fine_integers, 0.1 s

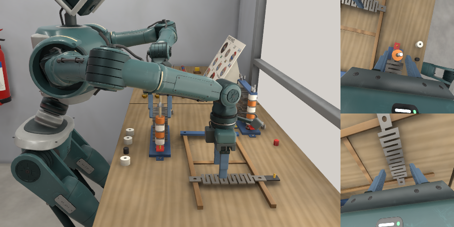R 498 -377 53, 0 0 -100, 2 -100 0, 66. L 334 -177 131, 0 -50 -87, -100 -1 0, 46. Base. Camera 338 -1173 490, 3 94 -34, 100 -2 1
49760,-37727,5289,-31415,-241,-37,6573,33359,-17727,13124,19356,-19208,5165,4592,0,0,0

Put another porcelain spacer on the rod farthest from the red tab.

49741,-37725,5316,-31417,-240,-36,6573,32606,-15306,15093,19345,-19221,5153,4592,-25,4,0
